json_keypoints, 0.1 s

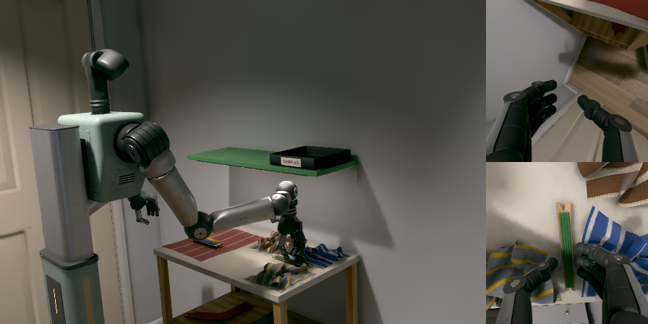R 551 -359 37, 1 -1 -100, 100 2 1, 28, tips 0 -24 144, 23 22 146, 0 22 146, -23 22 146. L 389 325 94, 50 17 -85, -80 -28 -53, 32, tips 0 26 144, 23 -24 147, 0 -23 146, -23 -24 147. Base. Camera -725 -1553 701, 66 73 -18, 74 -67 -6
{"right": {"points": [549.4, -358.5, 156.9, 527.0, -359.7, 36.5, 575.3, -358.5, 37.2], "thumb": [0.0, -23.7, 144.1], "index": [23.0, 22.3, 146.0], "middle": [0.0, 22.3, 146.0], "ring": [-23.0, 22.3, 146.0]}, "left": {"points": [329.0, 304.1, 196.3, 368.2, 317.2, 80.7, 409.7, 331.8, 108.0], "thumb": [0.0, 26.0, 144.5], "index": [23.0, -24.5, 147.1], "middle": [0.0, -23.5, 146.4], "ring": [-23.0, -24.3, 147.0]}, "base": [0.0, 0.0, 0.000]}

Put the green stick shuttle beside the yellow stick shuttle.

{"right": {"points": [549.3, -358.7, 150.9, 528.5, -359.8, 30.6, 573.6, -358.7, 31.3], "thumb": [0.0, -19.7, 143.1], "index": [23.0, 20.3, 146.0], "middle": [0.0, 20.3, 146.0], "ring": [-23.0, 20.3, 146.0]}, "left": {"points": [329.1, 304.0, 196.3, 368.3, 317.1, 80.7, 409.8, 331.8, 108.0], "thumb": [0.0, 25.9, 144.5], "index": [23.0, -24.6, 147.1], "middle": [0.0, -23.0, 146.3], "ring": [-23.0, -24.4, 146.9]}}
